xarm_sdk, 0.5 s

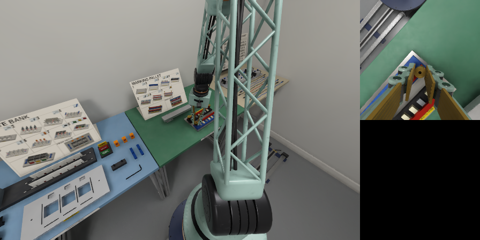R 477 -298 71, 0 0 -100, 81 59 0, 23. Camera 45 162 717, 56 -41 -71, -59 -81 0
arm.set_servo_cartesian([477.4, -298.2, 71.2, 179.8, 0.1, 126.3])
arm.set_gripper_position(113)

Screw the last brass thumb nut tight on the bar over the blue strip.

arm.set_servo_cartesian([477.6, -298.0, 71.3, 179.8, 0.1, 101.4])
arm.set_gripper_position(2)
